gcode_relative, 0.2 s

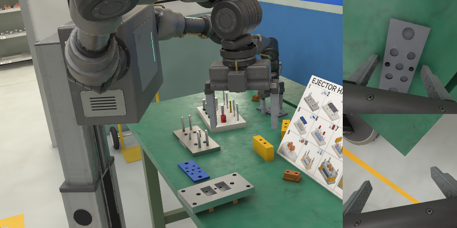R 411 -389 1221, 0 0 -100, 99 -13 0, 110. L 492 661 833, 0 0 -100, 80 60 0, 80. Base. Camera 447 -1218 1568, -20 91 -36, 98 17 -11

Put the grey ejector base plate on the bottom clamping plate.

T2 G91 G1 X-0.5 Y-0.1 Z-0.5 A0.0 B0.0 C0.0 S49.0
